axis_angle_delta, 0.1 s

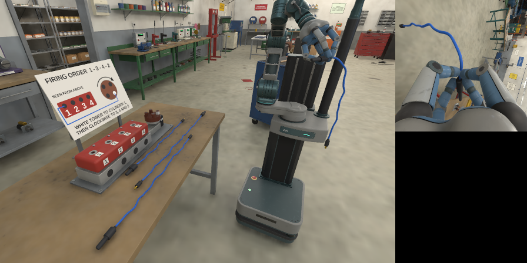R 400 63 502, 55 56 -62, 81 -20 55, 11, tips 0 -16 153, 8 0 153, 0 14 153, -25 0 157. Base. Camera 1304 -14 617, -78 -39 -49, -45 89 0

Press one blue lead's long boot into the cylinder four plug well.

position: 0.0 0.0 0.0; rotation: 0.00 1.00 -0.01 0.1; gripper: 0.0; thumb: 0.0 2.0 -1.1; index: -2.5 0.0 -2.1; middle: 0.0 -3.0 -2.1; ring: 4.0 0.0 -2.8
base: 0.6 0.0 -0.5
